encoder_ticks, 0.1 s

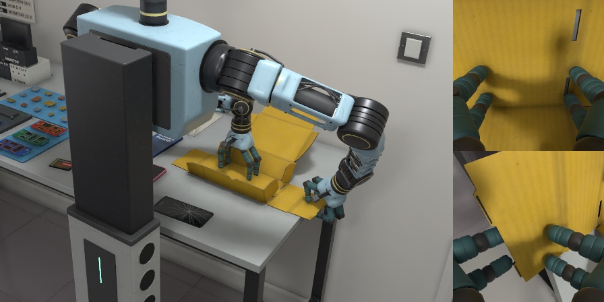R joints 55 71 -106 88 -51 30 87, 385 -315 -12, 15 51 -84, 24 81 54, 34, tips 19 -25 109, 19 25 110, -19 25 110, -19 -25 109. L joints 35 2 -68 77 -147 90 151, 390 -44 16, 0 0 -100, 4 100 0, 90, tips 19 53 131, 19 -53 131, -19 -53 131, -19 53 131. Torso joints 790. Base. Camera -972 -872 986, 73 47 -50, 56 -83 5
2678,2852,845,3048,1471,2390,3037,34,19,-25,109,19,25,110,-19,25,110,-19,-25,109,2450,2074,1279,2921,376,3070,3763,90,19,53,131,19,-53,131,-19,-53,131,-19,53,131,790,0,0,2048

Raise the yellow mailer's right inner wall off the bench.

2726,2873,819,3106,1401,2384,3131,34,19,-26,109,19,25,110,-19,26,110,-19,-26,109,2447,2071,1274,2906,373,3058,3759,75,18,50,132,19,-50,132,-19,-52,131,-19,50,131,790,0,0,2048
